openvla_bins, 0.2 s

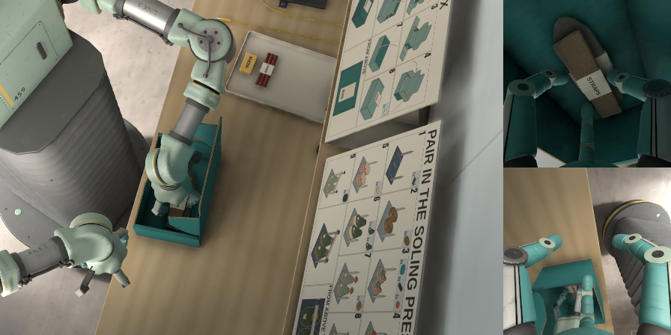R -311 213 1469, -2 34 94, -58 -77 26, 74, tips 0 -45 147, 39 23 147, -39 23 146. L -190 77 1630, -3 34 94, 98 19 -3, 57, tips 0 38 146, 31 -18 146, -31 -18 146. Base. Camera 1593, 4 -35 -94

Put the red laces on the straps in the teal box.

128 128 128 128 128 128 133 128 128 128 128 128 128 128 128 128 128 126 124 128 128 128 109 128 131 128 132 126 129 125 126 128 128 128 128
